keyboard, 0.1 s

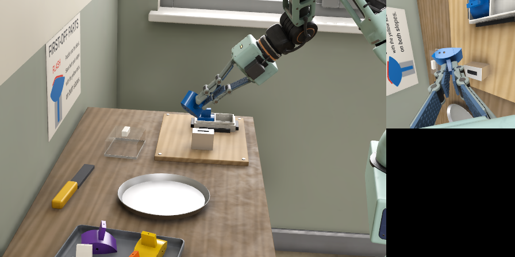R 55 480 1465, -71 70 10, 71 69 17, 7. Base. Camera 1427, 2 36 93, 100 -5 0

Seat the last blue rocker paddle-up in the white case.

> d8 w4 k7 e8 j1 x7
